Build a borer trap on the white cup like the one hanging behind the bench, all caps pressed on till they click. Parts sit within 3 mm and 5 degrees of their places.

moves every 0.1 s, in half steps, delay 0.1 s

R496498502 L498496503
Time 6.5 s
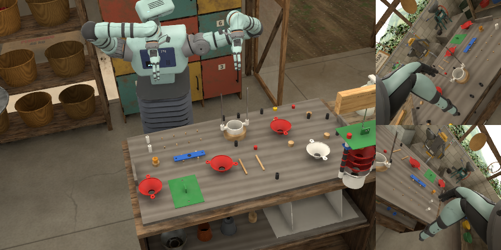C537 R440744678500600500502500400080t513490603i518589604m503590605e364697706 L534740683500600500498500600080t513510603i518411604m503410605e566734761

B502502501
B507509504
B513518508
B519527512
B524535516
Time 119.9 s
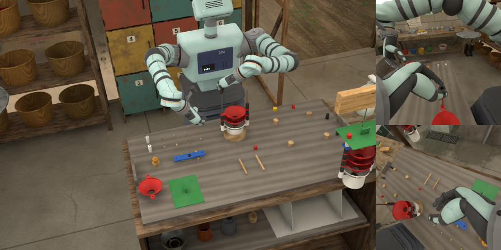C537 R491749596535548581536573442018t513524605i520554605m505555605e444704645 L514744637479578559587488548006t510477604i514453605m506462556e594734669

L498496501512498486500
L498498501512498486500e471492491
L498498501511500488500
L498498501511500490500e471498491
L500498502506500493500
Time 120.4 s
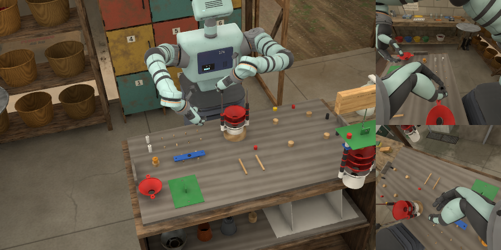C537 R490749596535548581536573442018t513524605i520554605m505555605e444704645 L513743637488572568584471546006t510477604i514453605m506462556e587730667

hold
hold
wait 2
L501502504
L499508504e495518497
L500510502e495520497
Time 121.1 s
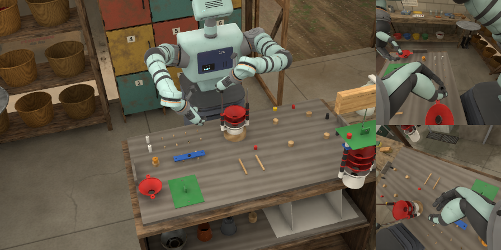C537 R491749596535548581536573442018t513524605i520554605m505555605e444704645 L513743637489571570584469545006t510477604i514453605m506462556e585730667

L501508502e495518497
L501506504e495514497
L501502504
hold
hold
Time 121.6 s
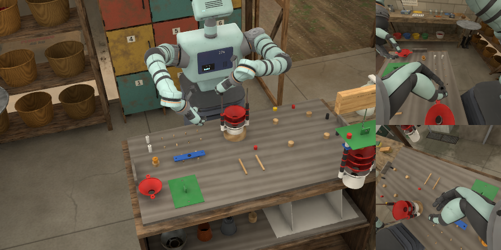C537 R490749596535548581536573442018t513524605i520554605m505555605e444704645 L513746637489571570584469545006t510477604i514453605m506462556e585734666

L501510504
L501524504
L501538502
L501554502
L501568502
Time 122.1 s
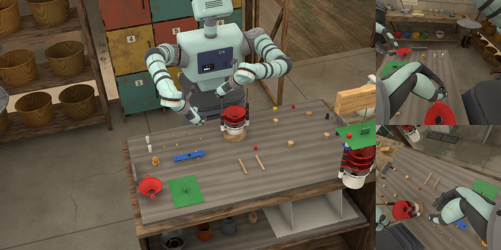C537 R490749596535548581536573442018t513524605i520554605m505555605e444704645 L513752637489571570584469545006t510477604i514453605m506462556e586738666

L501576502
L501568504
L501552504
L501534504500500500500
L501518504
